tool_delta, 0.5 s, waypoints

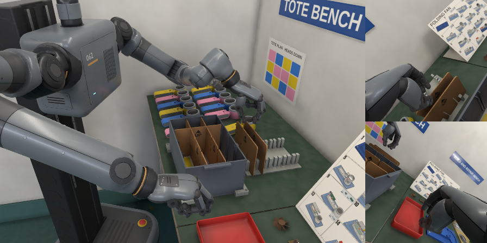R 22 490 444, 35 94 4, 93 -35 9, 18, tips 17 29 123, 25 64 124, 6 64 124, -13 41 66. L 219 450 793, 9 100 -1, -99 9 11, 16, tips 16 -30 123, 25 -63 125, 6 -63 124, -13 -40 67. Base. Camera 1403, 0 50 87, 100 1 0

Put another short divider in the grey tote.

R500500500500500500499t500500500i500500500m500500500r500500499 L505477507500496469499t500500500i500500500m500500500r500500500 B500500500
